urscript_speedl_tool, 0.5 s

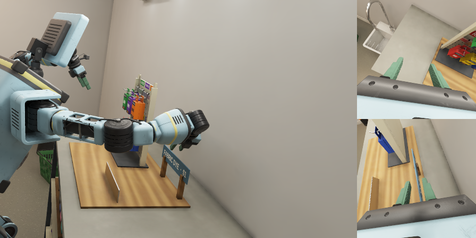R 62 397 1394, -26 71 65, 94 2 35, 30. L -469 282 1902, 47 82 32, 57 -1 -82, 68. Base. Camera 1420, 3 19 98, 98 -17 0

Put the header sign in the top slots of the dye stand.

speedl(in_tool([0.000, 0.000, 0.000, 0.00, 0.00, 0.00]), a=5) # right
rq_move(186) # right
speedl(in_tool([0.000, 0.000, 0.000, 0.00, 0.00, 0.00]), a=5) # left
rq_move(98) # left
set_base([0.000, 0.000, 0.001])
